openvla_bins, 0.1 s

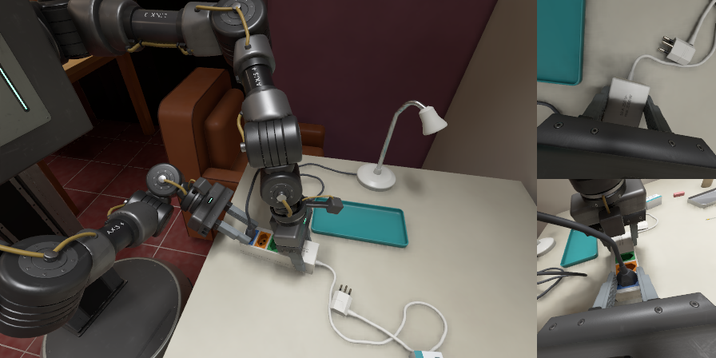R -44 116 628, 84 53 8, -34 64 -69, 34. L 76 162 618, 27 76 59, -31 65 -70, 56. Camera 569, -2 -74 -67

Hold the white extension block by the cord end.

128 124 125 128 128 129 0 128 128 128 128 128 128 106
